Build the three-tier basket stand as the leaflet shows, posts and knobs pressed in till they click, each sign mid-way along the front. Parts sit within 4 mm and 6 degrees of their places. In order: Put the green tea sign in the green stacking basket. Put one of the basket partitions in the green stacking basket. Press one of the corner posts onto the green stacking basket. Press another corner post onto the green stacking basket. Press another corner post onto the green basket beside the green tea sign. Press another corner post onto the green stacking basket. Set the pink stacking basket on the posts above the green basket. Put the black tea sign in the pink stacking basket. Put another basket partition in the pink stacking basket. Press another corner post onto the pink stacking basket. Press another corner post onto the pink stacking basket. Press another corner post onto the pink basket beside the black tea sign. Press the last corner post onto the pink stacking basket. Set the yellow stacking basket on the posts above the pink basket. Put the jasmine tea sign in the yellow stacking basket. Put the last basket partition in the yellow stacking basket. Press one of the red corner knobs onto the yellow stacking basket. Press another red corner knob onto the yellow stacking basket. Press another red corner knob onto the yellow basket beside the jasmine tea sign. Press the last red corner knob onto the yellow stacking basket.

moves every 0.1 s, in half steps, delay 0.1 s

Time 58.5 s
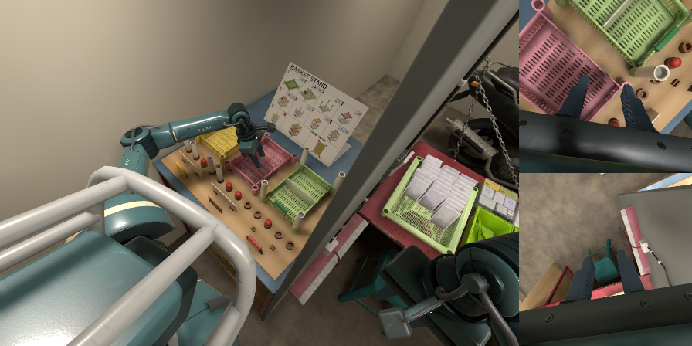C555 R558609264499600500440499580032e571577194 L507684396537593495482501402044e419639369

L493516551501462497500
L493516551499462498500
L493518551499462498500
L493518551501462497500
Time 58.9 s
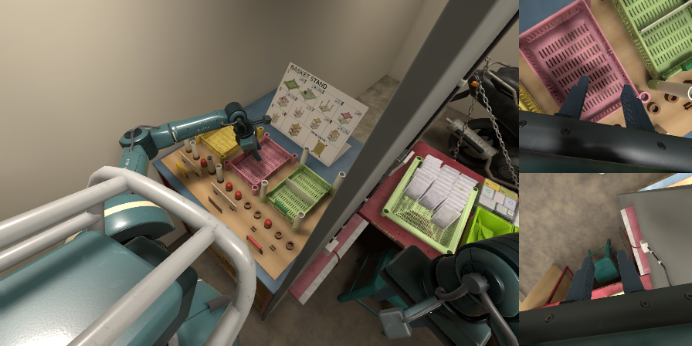C555 R557609264499600500440499580032e571577194 L506687407538592505510502400044e419639368

L491520551501462497500
L493520551499462496500
L494522552499462496500
L494522552499462498500
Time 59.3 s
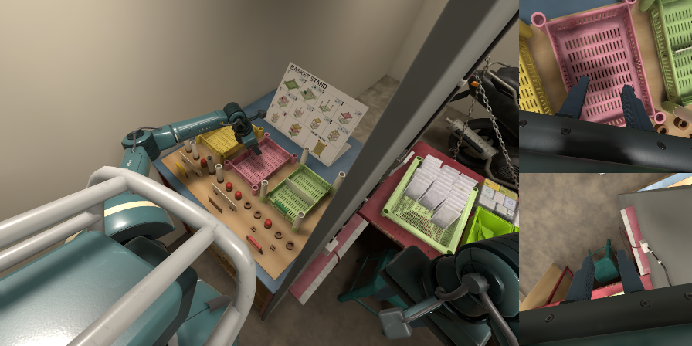C555 R557609264499600500440499580032e571577194 L504692418537591516537501407044e421641368

L494522552501462497500
L494526552501462497500
L494530554499462498500
L498534553499466498500
